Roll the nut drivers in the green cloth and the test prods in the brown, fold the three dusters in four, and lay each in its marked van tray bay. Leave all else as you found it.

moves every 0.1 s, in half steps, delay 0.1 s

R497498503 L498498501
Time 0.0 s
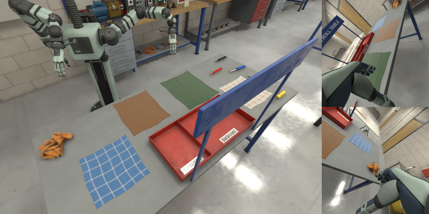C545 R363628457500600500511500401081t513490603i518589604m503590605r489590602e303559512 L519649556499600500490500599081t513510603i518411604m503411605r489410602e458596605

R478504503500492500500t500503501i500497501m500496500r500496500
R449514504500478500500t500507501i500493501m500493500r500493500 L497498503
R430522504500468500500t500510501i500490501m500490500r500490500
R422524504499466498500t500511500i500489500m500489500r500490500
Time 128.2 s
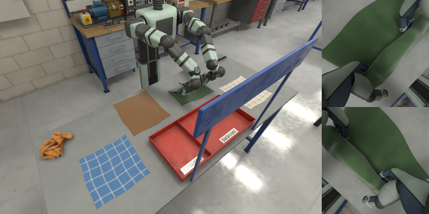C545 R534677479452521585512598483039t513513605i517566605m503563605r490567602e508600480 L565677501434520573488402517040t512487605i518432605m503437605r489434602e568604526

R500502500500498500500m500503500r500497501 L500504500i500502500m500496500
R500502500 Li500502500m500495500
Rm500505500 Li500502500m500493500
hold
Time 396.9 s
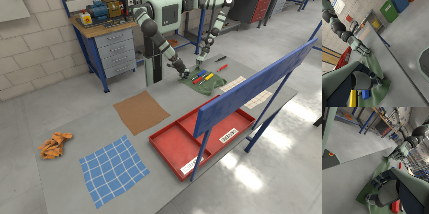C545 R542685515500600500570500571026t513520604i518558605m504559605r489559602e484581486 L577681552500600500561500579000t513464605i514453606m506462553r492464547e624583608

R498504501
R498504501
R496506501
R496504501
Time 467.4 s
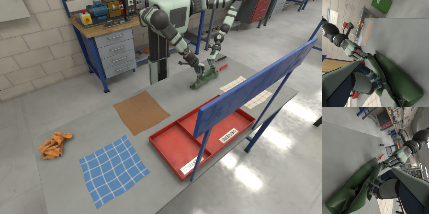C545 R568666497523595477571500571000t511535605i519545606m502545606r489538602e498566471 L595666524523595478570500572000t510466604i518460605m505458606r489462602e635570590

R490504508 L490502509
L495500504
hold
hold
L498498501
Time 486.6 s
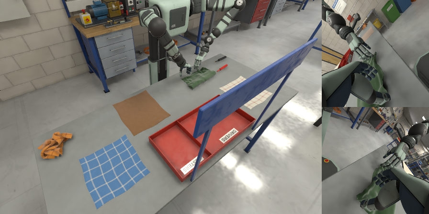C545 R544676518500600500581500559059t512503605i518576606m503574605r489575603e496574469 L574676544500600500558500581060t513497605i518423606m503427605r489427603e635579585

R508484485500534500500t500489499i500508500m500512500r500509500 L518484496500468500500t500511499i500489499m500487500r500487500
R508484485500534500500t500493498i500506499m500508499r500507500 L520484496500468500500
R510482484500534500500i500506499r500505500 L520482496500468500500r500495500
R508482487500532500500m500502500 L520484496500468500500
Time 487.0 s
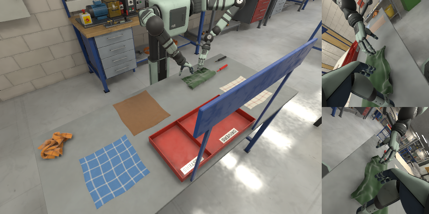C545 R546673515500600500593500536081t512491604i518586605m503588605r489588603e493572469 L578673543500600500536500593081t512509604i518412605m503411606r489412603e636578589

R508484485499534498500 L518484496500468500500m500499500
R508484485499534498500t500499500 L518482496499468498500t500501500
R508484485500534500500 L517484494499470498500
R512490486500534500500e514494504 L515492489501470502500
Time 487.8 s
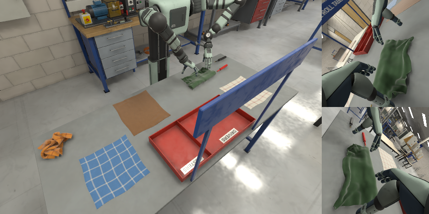C545 R553669507502600503599499483081t512489603i518589604m503589605r489590603e498569470 L587669537497600499487501599081t512511603i518412605m503410606r489410603e634572584

R518500486504534499500 L510502480499468503500
R518500484502534499500 L512500479499468503500e475480441
R520500483502532499500 L512500479499470504500e471482444
R520500485503532497500 L512500479497470505500e463478436
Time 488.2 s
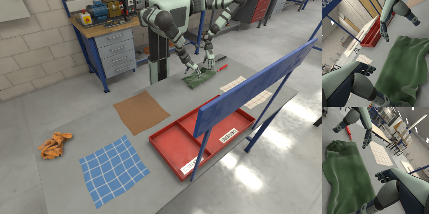C545 R557669504503600504592499461081t512489603i518589604m503589605r489590603e504568473 L589669533495600498467501594081t512511603i518412605m503410606r489410603e630569574

R518500486503534497500 L513500481497470503500e454478431
R518500486504534499500 L510502480499468504500e450484430
R520500483504534499500 L510502480499468504500e456492443
R520500485503534497500 L512500479499468504500
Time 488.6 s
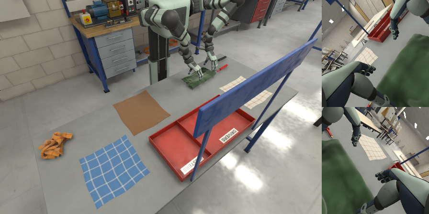C545 R563669500506600507578500437081t512489603i518589604m503589605r489590603e514568478 L593670527493600494444500583081t512511603i518412605m503410606r489410603e619565558

R517500488503532497500 L513500481499470503500
R510500492502520499500 L507500489498480501500
hold
hold
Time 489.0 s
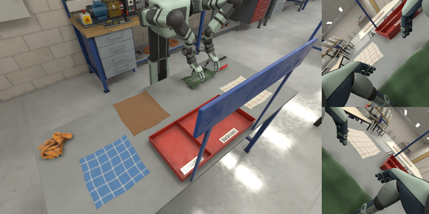C545 R565670498508599507567500426081t512489603i518589604m503589605r489590603e518569480 L595670524492599492432500574081t512511603i518412605m503410606r489410603e614565552

hold
R499498503
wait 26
R499502503 L496500501
R497516505 L493516504
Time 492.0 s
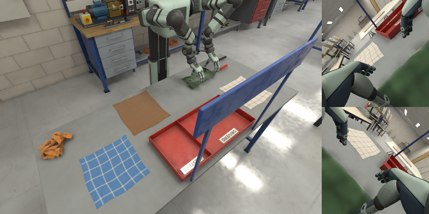C545 R565670498508599507568500426081t512489603i518589604m503589605r489590603e518569480 L595670525492599493432500574081t512511603i518412605m503410606r489410603e614565552

R496530508500498500500 L492532507503498501500
R496538508 L492538509
R496536508499498498500 L490538509500498500500
R496530506 L494532506
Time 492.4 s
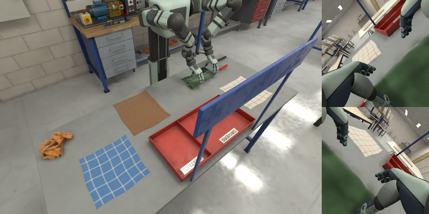C545 R565675499507599507568500427081t512489603i518589604m503589605r489590603e520574480 L594676526492599494432499573081t512511603i518412605m503410606r489410603e614570550

R497522503 L497522503
R499520503 L497518503
R499518503 L497516503
R499510503 L498510501
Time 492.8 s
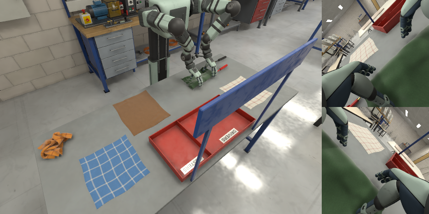C545 R565682499508599507569500427081t512489603i518589604m503589605r489590603e521580480 L593682526492599493431500573081t512511603i518412605m503410606r489410603e613577548

hold
hold
R498498501 L497498503
hold
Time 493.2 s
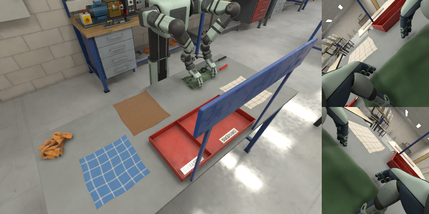C545 R565683499508599507569500427081t512489603i518589604m503589605r489590603e521580480 L593683526492599493431499573081t512511603i518412605m503410606r489410603e613577548

hold
L498500501
R498502501 L498502501
R498504501 L498504501
R499506503 L496506501
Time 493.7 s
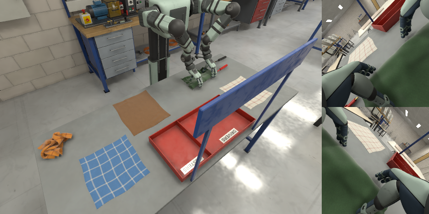C545 R565683499508599507569500427081t512489603i518589604m503589605r489590603e521580480 L593683526492599493431499573081t512511603i518412605m503410606r489410603e613578548

R499506503499498503500 L496506501
R498504501 L498504501
R498502501500500500500 L498502501
hold
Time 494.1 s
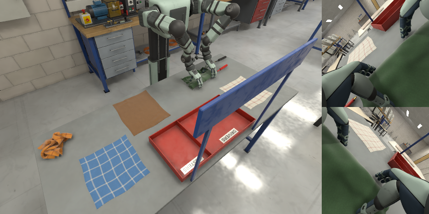C545 R565684499507600507569500428081t512489603i518589604m503589605r489590603e521581481 L593685526492599493431499573081t512511603i518412605m503410606r489410603e613579547

L496500501
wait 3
Rt500506501i500496501m500499500r500499500 Lt500497501i500501500m500501500r500501500
Rt500510501i500493501m500496500r500495500 Lt500494502i500505501m500505500r500505500
Rt500512501i500490501m500492500r500492500 Lt500491501i500507500m500508499r500508500
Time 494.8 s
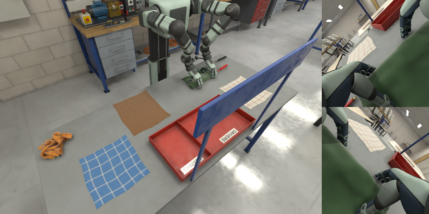C545 R565685499507599507569500428081t512492604i518587605m503589605r489589603e521581481 L593685526492599493431500573081t512510604i518414605m503411605r489411603e613579547

Rt500512501i500490500m500490500r500490499 Lt500489501i500508500m500510500r500510500
Rt500511500i500489500m500489500r500490499 Lt500489500i500506499m500511500r500510500
Rt500511500i500489500m500489500r500489500 Lt500490499i500507499m500511500r500511500
Rt500512500i500489500m500489500r500489500 Lt500491499i500508499m500512500r500511500
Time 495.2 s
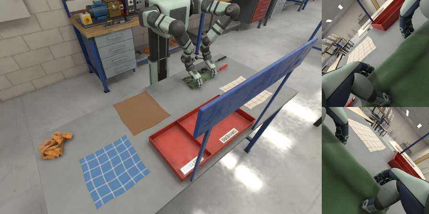C545 R565685499507599507569500428060t512505605i518575605m503579605r489579602e521581481 L593685526492599493431499573064t513498605i517423606m503421605r489421603e613579547

Rt500505500i500490500m500489500r500489500 Lt500498500i500501500m500501500r500505500
Rt500504500i500495500m500490500r500493500 Lt500491500i500504500m500502500r500505500
Rt500503500i500496500m500495500r500495500 Lt500486500i500507500m500503500
Rm500496500r500496500 Lt500485500
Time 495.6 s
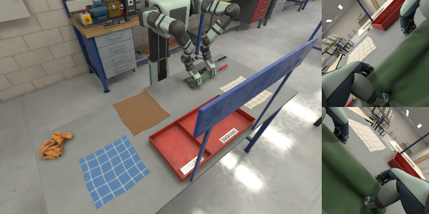C545 R565685499507599507569500428038t512513605i518564605m503564605r489566602e521581481 L593685526492599493431499573057t513496604i517426605m503427605r489428603e613579547

Rt501501500m500499500r500495500
Rt501506499i500495499m500497499r500493500
Rt501511498i500492499m500496499r500493500 Lt501487499i500507500m500504499r500504499
Rt501512498m500496499
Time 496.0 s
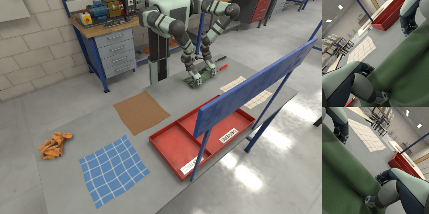C545 R565685499507599507569500428032t512516604i518561605m503562605r489559602e521581481 L593685526492599493431499573053t512494605i517428605m503428605r489429603e613579547

Rt501507499m500497500r500496500 Lt501487499
Rt501504500m500497500 Lt501487499i500507500
Rt501502500i500497500r500497500 Lt501488499i500508500m500503500r500504500
Rt500501500r500497500 Lt501488499
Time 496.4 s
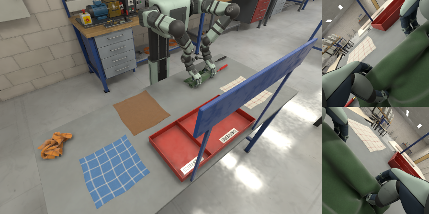C545 R565685499507599507569500428024t512521604i518558605m503559605r489555602e521581481 L593685526492599493431499573047t512490604i517429605m503432604r489433602e613579547

Rt500501500 Lt501489499i500507500m500503501r500504500
Rm500499500r500498500 Lt500494499i500505499m500504500r500505500
L498498501499500498500t500498500i500503500r500505500
Rt500501500 Lt500499500m500503500r500505500
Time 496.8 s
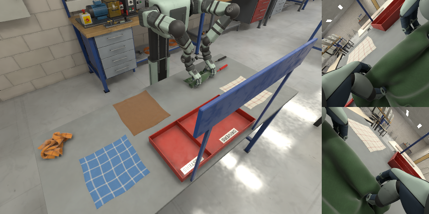C545 R565685499507599507569500428024t513520604i518557605m503557605r489552602e521581481 L593685526492599493431499573033t513481604i517436605m503435605r489437602e613579547

Rr500499500 Lt500499500
Rt500501500 Lt500499500
Lr500502500
Rt500501500 Lt500499500
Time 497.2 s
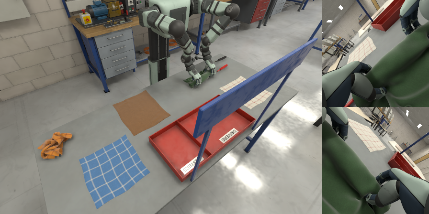C545 R565685499507599507569500428024t512520604i518557605m503557605r489551602e521581481 L593685526493599493431500573032t512482604i517437605m503437605r489442602e613579547

Lm500501500
Lt501500500i500501500
hold
hold
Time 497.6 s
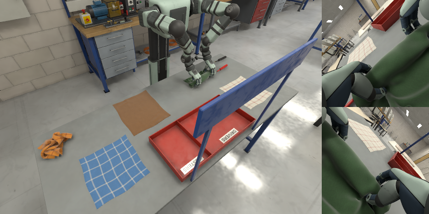C545 R565685499507599507569500428024t512519605i518556605m503557605r489551602e521581481 L593685526493599493431500573033t513483604i517437605m503438605r489443602e613579547

R499494503 L497492503t500499500
R497486503t500501500 L497486503
R496482501 L498484501t500499500
R498484501m500499500 L498484501
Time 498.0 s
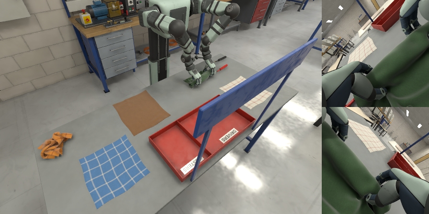C545 R565683499507600507569500428025t512519605i518556605m503557605r489551602e521580481 L593684526493599493431500573033t513484604i517437605m503438605r489443602e613578547

R499484503r500499500 L499482503
R499484503 L499482503
R499484503i500499500 L498484501
R498486501 L496486501500498500500
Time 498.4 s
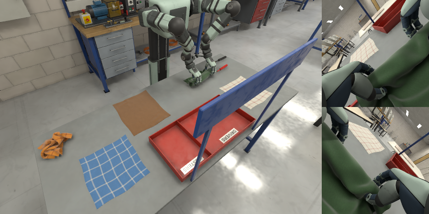C545 R565680499507599507569500428023t512520605i518555605m503556605r489550602e521578480 L593680526493599493431500573032t513483604i517438605m503438605r489443602e613575548

R498490501t500501500 L496490501
hold
Rm500499500r500499500
Ri500499500
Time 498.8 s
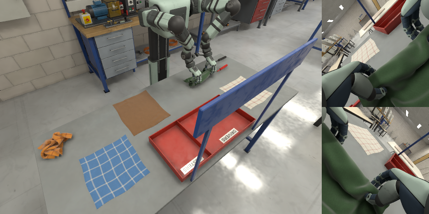C545 R565678499507599507569500428022t513521605i518555605m503555605r489550602e520576480 L593679526493599493431500572032t513483604i517438605m503438605r489443602e612574548

Rt500501500
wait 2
Rr500499500
Rt500501500i500499500
hold
Rm500499501
hold
Rm500499500
Rt500501500i500499500m500499500r500499500
hold
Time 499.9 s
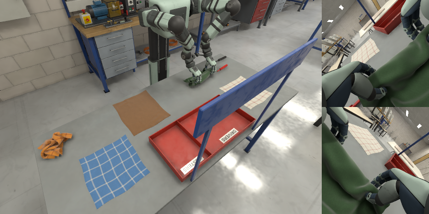C545 R565678499507599507569500428019t513522605i518553605m503554606r489548602e520576480 L593679526493599493431500572032t513483604i517438605m503438605r489443602e612574547

Rm500499500
Rt500501500i500499500r500499500
hold
Rt500501500m500499500
Rt500501500i500499500r500499500
hold
Rt500501500i500499500m500499500
Rt500501500i500499500r500499500
hold
Rt500502500i500499500m500499500
Rr500499500
Ri500499500m500499500
Ri500499500m500499500r500499500
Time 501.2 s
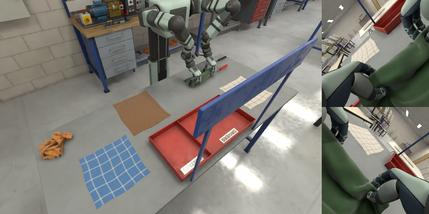C545 R565678499507599507569500428013t513525605i517550605m503551605r489545602e520576480 L593679526493599493431500572032t513483604i517438605m503438605r489443602e612574547

Rt500501500i500498500m500499500r500499500
Rm500499500r500499500
Ri500499500 L499500503
R499504503t499495500i500507500m500507500r500509501 L499504503t500504500i500496500m500496500r500495501
R499506503t499486500i500517500m500512500r500521501 L496506501t500510500i500491500m500491500r500488501
Rt500482500i500520500m500516500r500524500 Lt500513500i500488500m500488500r500483500
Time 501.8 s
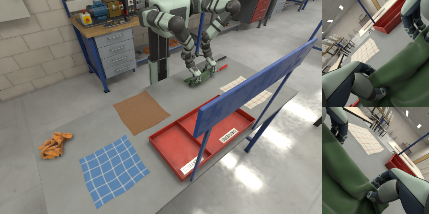C545 R565679499507599507569500428021t513521605i517555606m503555605r489553603e520577481 L593680526493599493431500572039t513486604i517434605m503434605r489438603e612575547

R498500501i500516500m500516500
Rr501509499
Rr500505499 L499498503t500502500
hold
